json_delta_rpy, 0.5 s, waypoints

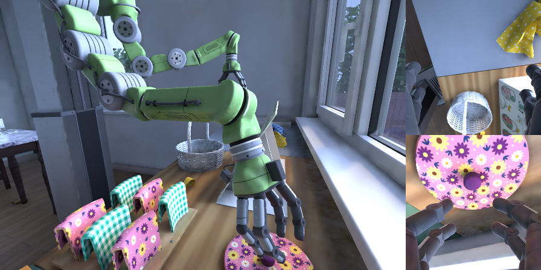R 575 -514 69, 29 -33 -90, 75 66 0, 48, tips 18 -32 147, 18 32 147, -18 32 147, -18 -32 147. L 589 297 317, 0 0 -100, 87 -49 0, 126, tips 18 74 147, 18 -74 147, -18 -74 147, -18 74 147. Base. Camera 461 -789 328, -4 97 -24, 100 3 -4

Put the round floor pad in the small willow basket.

{"right": {"position": {"x": -2.7, "y": 2.4, "z": -39.6}, "rotation": {"roll": -0.4, "pitch": -0.2, "yaw": -0.5}, "grip": 0.08, "thumb": {"thumb_x": 0.0, "thumb_y": 18.1, "thumb_z": -3.0}, "index": {"index_x": 0.0, "index_y": -22.5, "index_z": -3.9}, "middle": {"middle_x": 0.0, "middle_y": -22.5, "middle_z": -3.9}, "ring": {"ring_x": 0.0, "ring_y": 22.5, "ring_z": -3.9}}, "left": {"position": {"x": 0.0, "y": 0.0, "z": 0.1}}}
